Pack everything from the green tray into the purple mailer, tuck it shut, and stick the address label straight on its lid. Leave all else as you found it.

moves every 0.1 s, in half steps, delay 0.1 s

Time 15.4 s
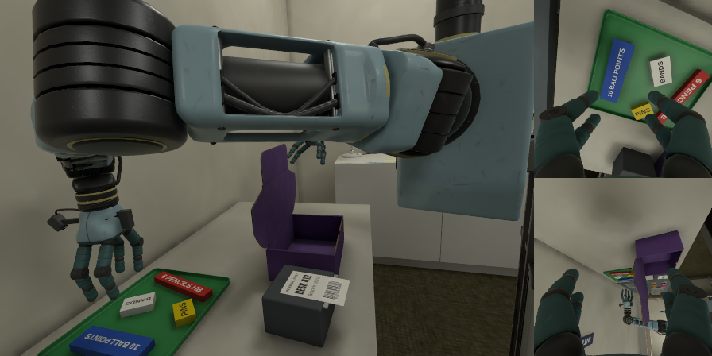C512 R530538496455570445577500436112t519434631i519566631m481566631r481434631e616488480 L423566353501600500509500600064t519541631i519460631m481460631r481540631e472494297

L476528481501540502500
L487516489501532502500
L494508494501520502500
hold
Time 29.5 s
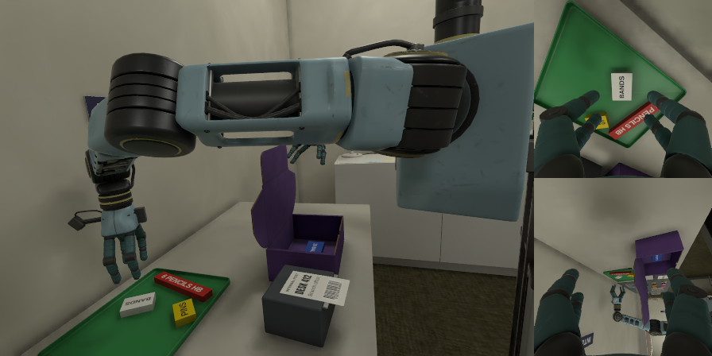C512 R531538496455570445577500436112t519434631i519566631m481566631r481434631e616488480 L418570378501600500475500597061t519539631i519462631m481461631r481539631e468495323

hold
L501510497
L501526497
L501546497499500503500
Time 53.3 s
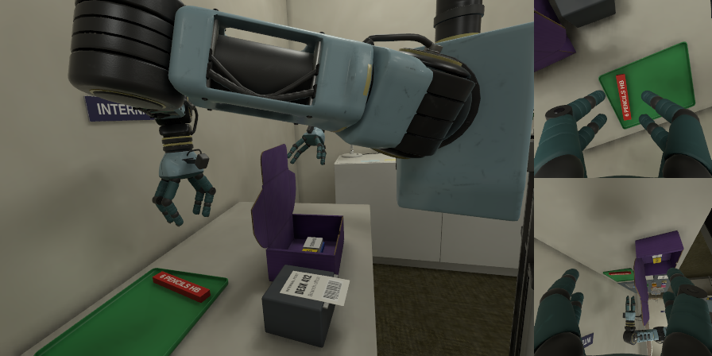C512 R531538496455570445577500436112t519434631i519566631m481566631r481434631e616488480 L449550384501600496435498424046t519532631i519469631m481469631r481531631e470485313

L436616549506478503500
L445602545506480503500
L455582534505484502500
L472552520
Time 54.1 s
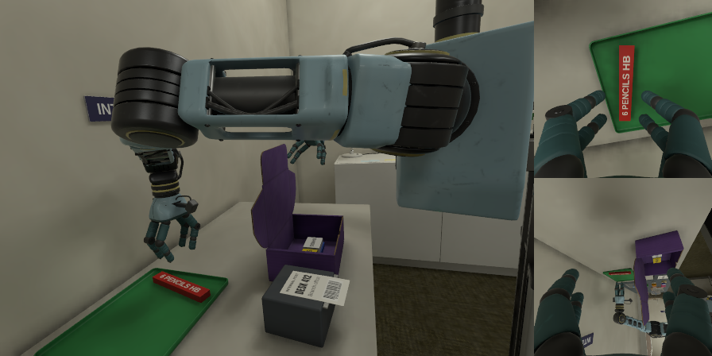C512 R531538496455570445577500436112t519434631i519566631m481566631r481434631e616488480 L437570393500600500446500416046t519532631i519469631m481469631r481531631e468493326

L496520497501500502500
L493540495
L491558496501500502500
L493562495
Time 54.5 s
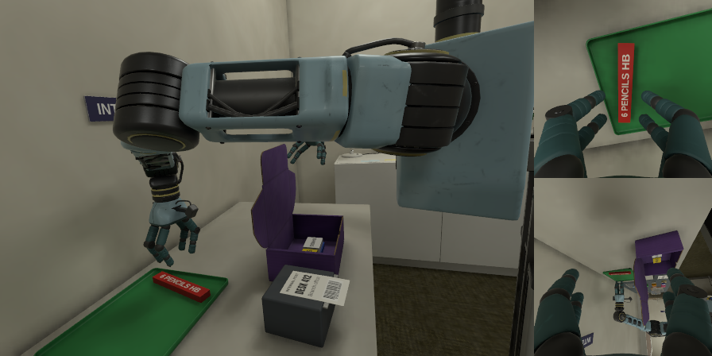C512 R531538496455570445577500436112t519434631i519566631m481566631r481434631e616488480 L437574393500600500446500416046t519532631i519469631m481469631r481531631e468494327

L495556496
L498550497
L500546496
L499544498
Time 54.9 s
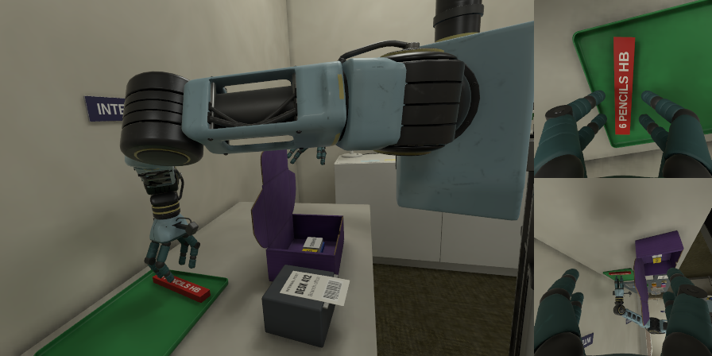C512 R531538496455570445577500436112t519434631i519566631m481566631r481434631e616488480 L436584393500600500446500416046t519532631i519469631m481469631r481531631e468500329

L501544497
L502542499
L502530499
hold
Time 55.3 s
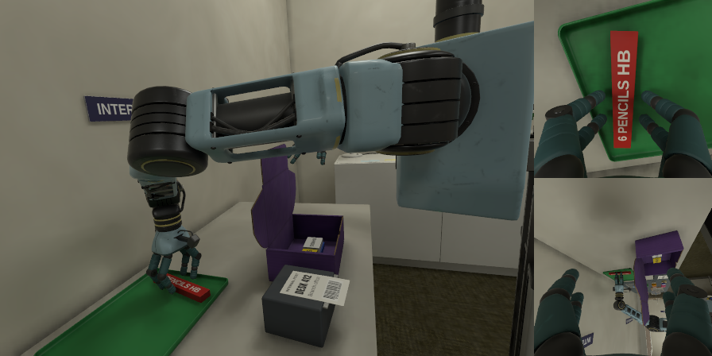C512 R531538496455570445577500436112t519434631i519566631m481566631r481434631e616488480 L436591393500600500446500416046t519532631i519469631m481469631r481531631e468503331

hold
hold
Lt500494500i500506500m500505500r500495500
Lt500488500i500512500m500511500r500489500
Lt500488500m500511500r500489500
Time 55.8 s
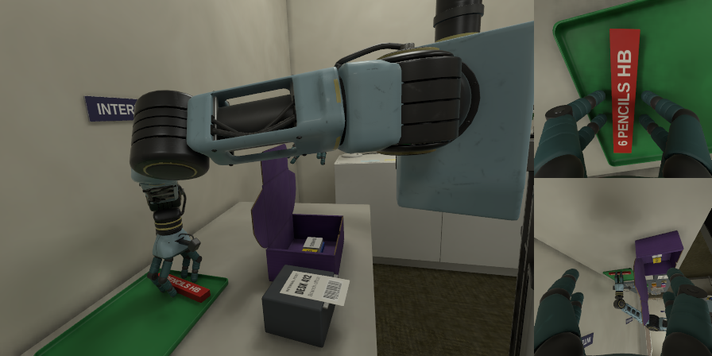C512 R531538496455570445577500436112t519434631i519566631m481566631r481434631e616488480 L436591393500600500446500416042t519529631i519471631m481471631r481529631e468504331

Lt500495500i500504500m500505500r500495500
Lt500497499i500506499m500505499r500495499
Lt500494497i500512496m500510497r500490497
L501496497t500490496i500517494m500515495r500485495
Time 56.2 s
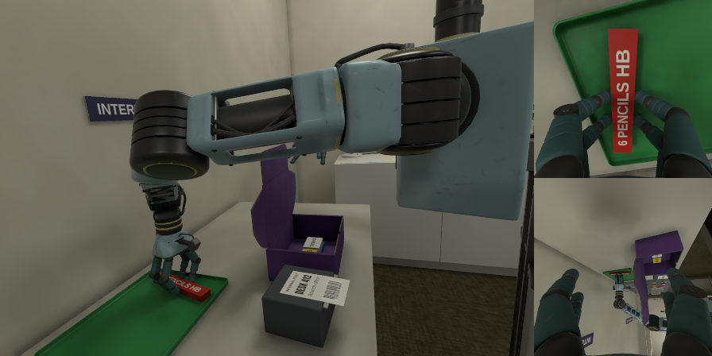C512 R531538496455570445577500436112t519434631i519566631m481566631r481434631e616488480 L436591393500600500446500416027t519521631i519478631m481478631r481522631e468504331

L501478497
L501456497
L501434497i500514495
L503420496
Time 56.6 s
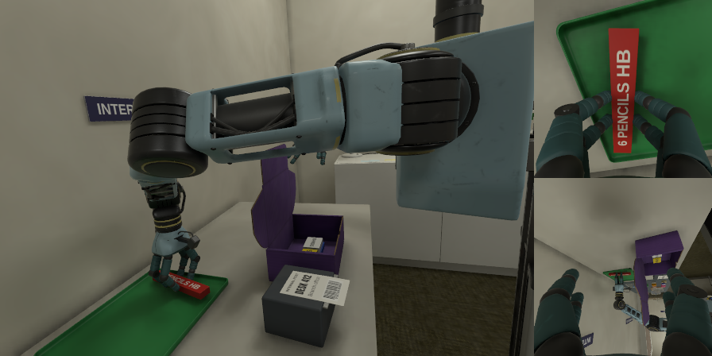C512 R531538496455570445577500436112t519434631i519566631m481566631r481434631e616488480 L435588393499600500446500416024t519520630i519480630m481479630r481520630e468501329

L503420498t500492498
L503430496
L502454499
hold
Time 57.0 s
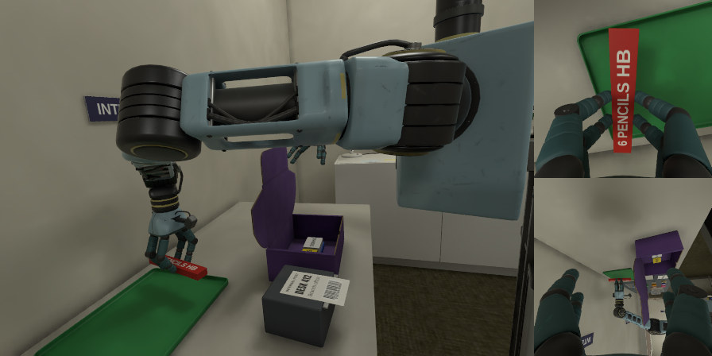C512 R531538496455570445577500436112t519434631i519566631m481566631r481434631e616488480 L436576393499600500446500416024t519520630i519480630m481479630r481520630e468496326

hold
hold
hold
L515472498500506500500e503478496
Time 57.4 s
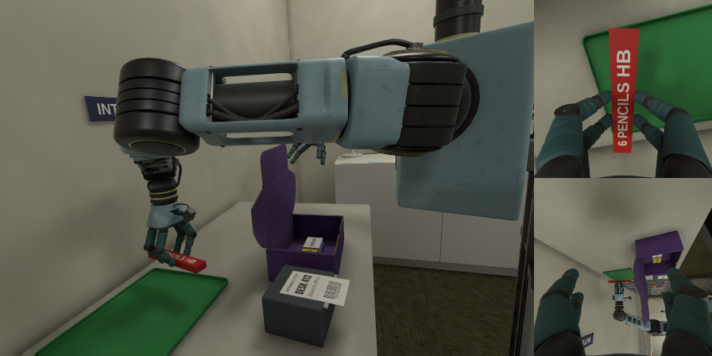C512 R531538496455570445577500436112t519434631i519566631m481566631r481434631e616488480 L436574393500600500446500416024t519520630i519480630m481479630r481520630e468496327

L530442501501514502500e502466487
L547408506501520502500
L559386508501526502500
L565374510500528500500
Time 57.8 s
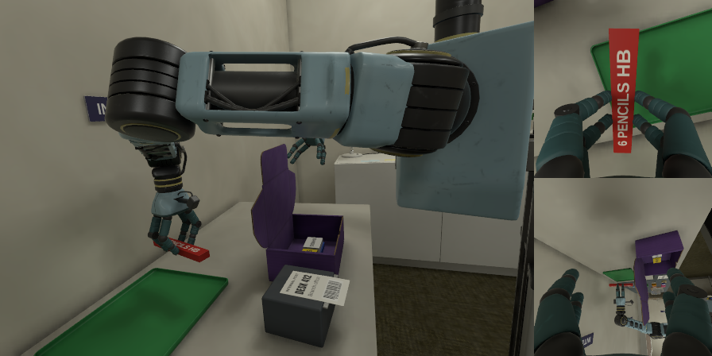C512 R531538496455570445577500436112t519434631i519566631m481566631r481434631e616488480 L440565394499600501440500420024t519520630i519480630m481479630r481520630e468491324

L567368509498530501500
L569366509498532501500
L569366509498532501500
L574368509498532501500
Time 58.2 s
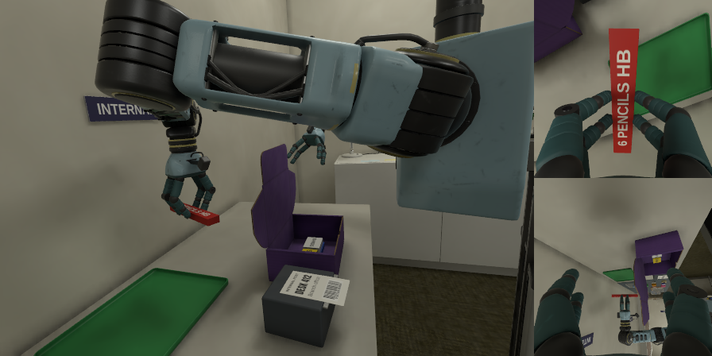C512 R531538496455570445577500436112t519434631i519566631m481566631r481434631e616488480 L452541396497600501426499433024t519520630i519480630m481479630r481520630e470481320

L579372511498534501500e520444507
L588378510498536501500
L597384510498538501500
L606394510498540501500
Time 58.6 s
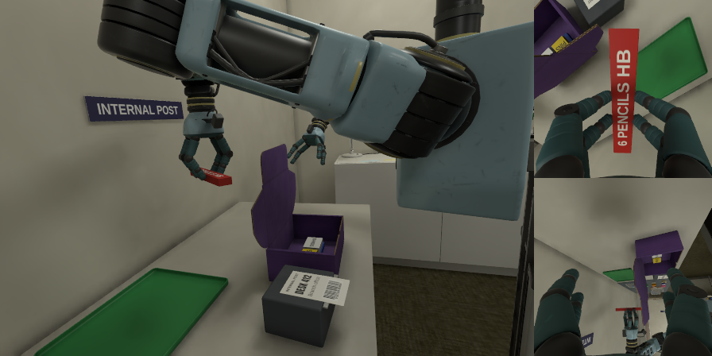C512 R531538496455570445577500436112t519434631i519566631m481566631r481434631e616488480 L465522398496600501414497448024t519520630i519480630m481479630r481520630e473472321

L617406508498544501500
L626422508498546501500
L635440507498548501500
L642462508498548501500
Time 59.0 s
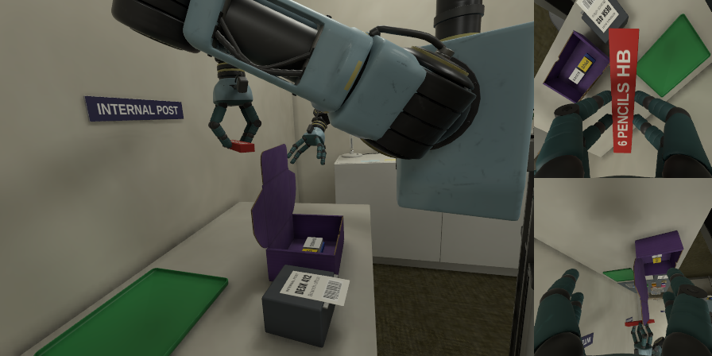C512 R531538496455570445577500436112t519434631i519566631m481566631r481434631e616488480 L484508400495600501405496471024t519520630i519480630m481479630r481520630e477466324

L647484510498548501500
L646512511498548501500
L637540515497548499500
L617572522497546499500e515498567
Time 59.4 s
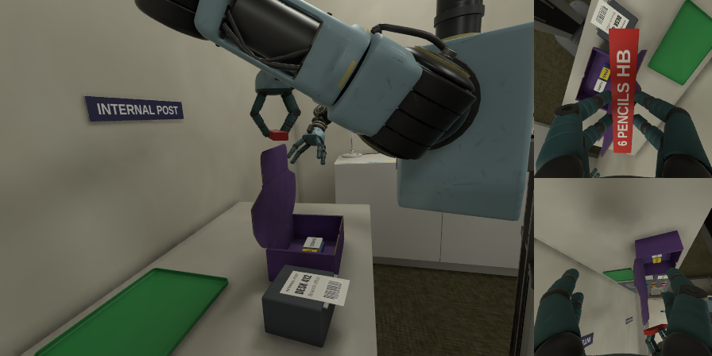C512 R531538496455570445577500436112t519434631i519566631m481566631r481434631e616488480 L507508402493600502400494497024t519520630i519480630m481479630r481520630e480462331

L598598528497542499500
L569620530500534500500
L545632532500528500500
L525640532502524499500
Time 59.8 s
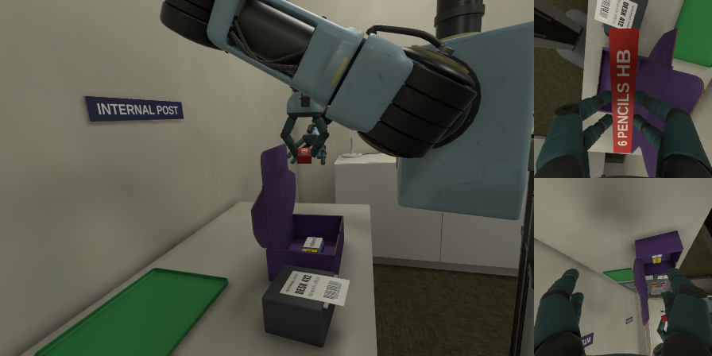C512 R531538496455570445577500436112t519434631i519566631m481566631r481434631e616487480 L520525407493600501402493517024t519520630i519480630m481479630r481520630e481464342

L513644532502520499500
L506644531502518499500
L501644531502516499500
L500642530502514499500
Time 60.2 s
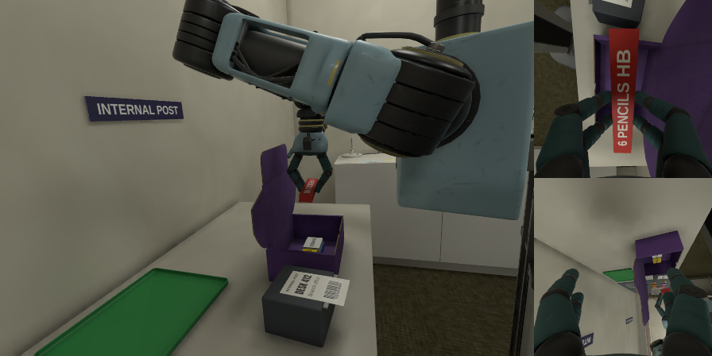C512 R531538496455570445577500436112t519434631i519566631m481566631r481434631e616487480 L521548413494600502404493527024t519520630i519480630m481479630r481520630e481474352

L498638526501514502500
L496630518
L497620511503506501500
L496598505e506548527
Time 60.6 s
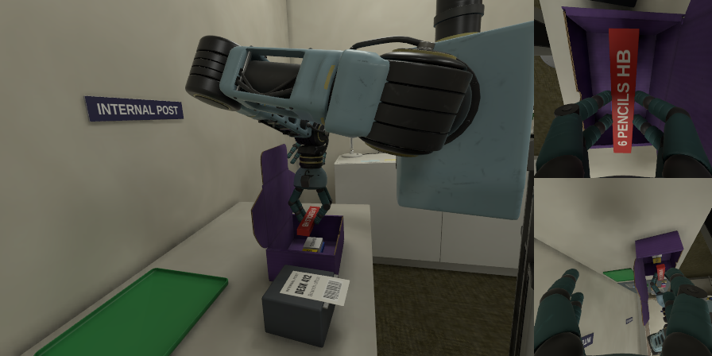C512 R531538496455570445577500436112t519434631i519566631m481566631r481434631e616487480 L521567416493600502406493533024t519520630i519480630m481479630r481520630e481482358

L497578502e507534521
L499558498e507526517
L499544498e504524511
L501528497
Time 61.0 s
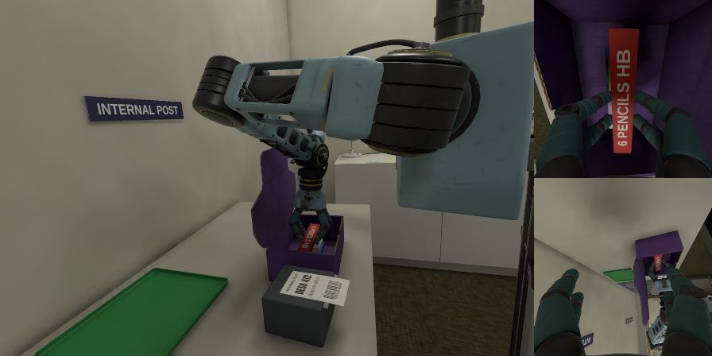C512 R531538496455570445577500436112t519434631i519566631m481566631r481434631e616488480 L520580417493600503406493533024t519520630i519480630m481479630r481520630e482488362

Lt500494499i500511497m500510497r500490497
L501506497t500498500i500504499m500503499r500497499
Lt500501500i500499500m500499500r500501500
Lt500503500i500497500m500497500r500503500
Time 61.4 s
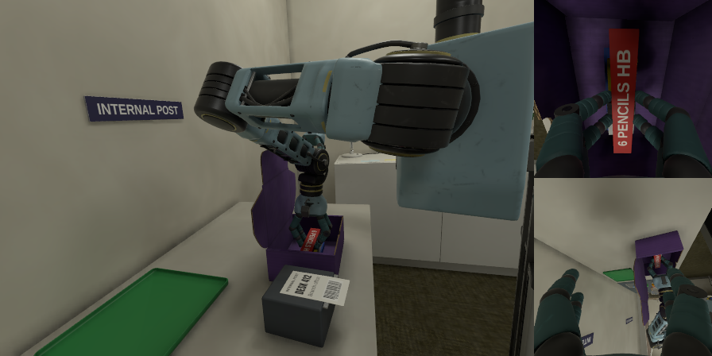C512 R531538496455570445577500436112t519434631i519566631m481566631r481434631e616488480 L520583417493600503406493533026t519521631i519479631m481479630r481521630e482490363

Lt500505500i500495500m500495500r500505500
Lt500507500i500493500m500493500r500507500
Lt500505500
hold
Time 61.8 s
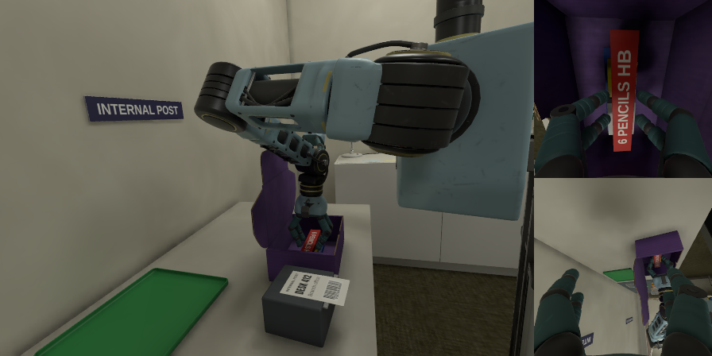C512 R531538496455570445577500436112t519434631i519566631m481566631r481434631e616488480 L520583417493600503406493533039t519528631i519473631m481473630r481527630e482490363

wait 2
L501498497
R501494497 L501494497m500500501r500500501
R501484497e496486500 L501484497e501488502
R501472497e496474500 L501472497e501476502
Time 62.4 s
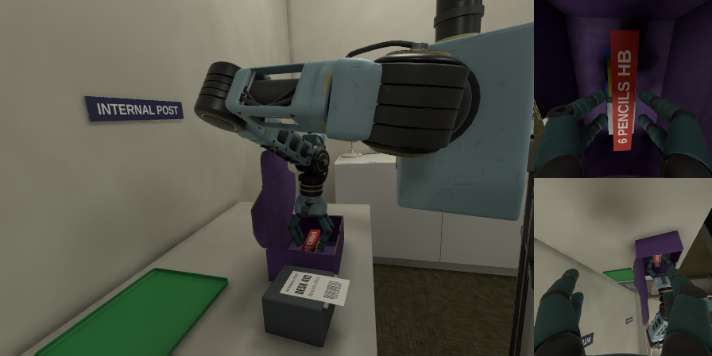C512 R531537496455570445577500436112t519434631i519566631m481566631r481434631e616487480 L520582417493600503406493533041t519529631i519471631m481471631r481529631e482490363

R500458496e496460500 L501460497e501462502
R500448496e496452500 L501450497e501454502
R500438496e496444500 L501438497e500444500
R501430497e496440500 L499432498e499438498
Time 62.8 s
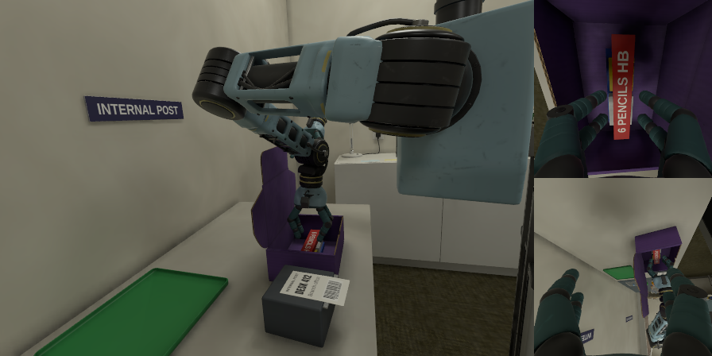C512 R531530496455570445577500436112t519434631i519566631m481566631r481434631e616480480 L520575417493600503406493533041t519529631i519471631m481471631r481529631e482483363

R503430496e496440500 L499432498e499438498
R503438496e496444500 L501440497e500444500
R503444496e496446500 L501444497e500448500
R500446496e496448500 L501448497e501450502
